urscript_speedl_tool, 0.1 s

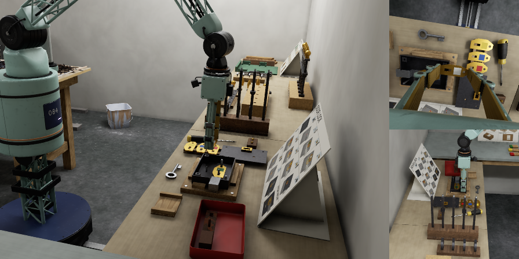R 84 495 1221, -1 100 2, 23 -1 97, 90. Base. Camera 1362, 1 35 93, 100 -4 0

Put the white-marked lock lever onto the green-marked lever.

speedl(in_tool([-0.110, -0.205, -0.006, 0.00, 0.00, 0.00]), a=5)
rq_move(141)
set_base([0.000, 0.000, 0.00])
